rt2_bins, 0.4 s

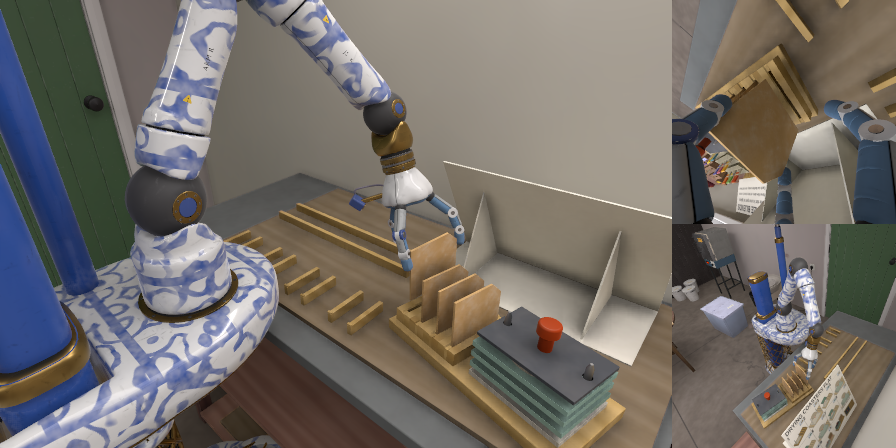R 411 -216 939, -1 -37 -93, 96 25 -12, 115, tips 0 -70 146, 50 29 148, -59 35 146. Base. Camera -169 -596 1360, 61 64 -47, 71 -71 -4

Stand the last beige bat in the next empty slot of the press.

0 128 128 118 128 128 128 76 128 128 128 128 128 128 128 128 128 128 128 128
